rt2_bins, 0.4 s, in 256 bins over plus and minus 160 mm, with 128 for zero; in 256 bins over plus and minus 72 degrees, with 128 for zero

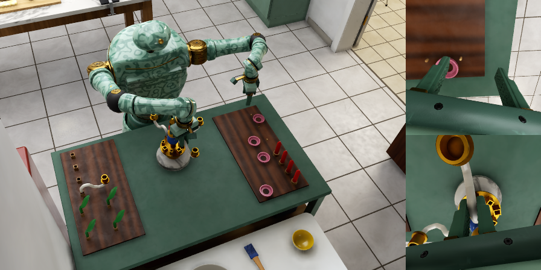R 603 -6 197, 2 -1 -100, 27 -96 2, 12. L 394 399 123, 0 0 -100, -96 27 0, 70. Base. Camera 1548 -370 1509, -57 27 -78, 38 92 4

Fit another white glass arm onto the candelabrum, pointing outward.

0 123 128 116 128 128 128 249 128 128 128 128 128 128 92 128 128 128
